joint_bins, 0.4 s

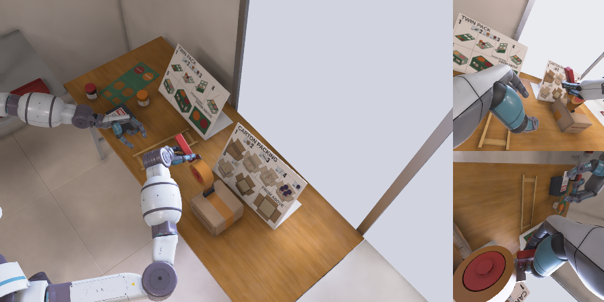R joints 108 31 -79 94 55 -59 -60, 909 -26 262, 85 -23 -47, -6 85 -52, 18, tips 18 38 153, 30 73 154, 5 80 155. L joints 107 67 -95 105 90 -10 61, 789 204 222, 13 -86 -50, -99 -13 -3, 34, tips 22 -20 153, 21 -95 154, 9 -54 93. Torso joints 435. Base. Camera 369 -836 1828, 37 39 -84, 78 -63 5

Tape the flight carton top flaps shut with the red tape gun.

128 124 127 126 124 126 130 7 129 128 128 128 128 128 128 127 127 128 128 128 128 127 128 129 73 128 128 128 128 128 128 128 128 128 128 128 128 128
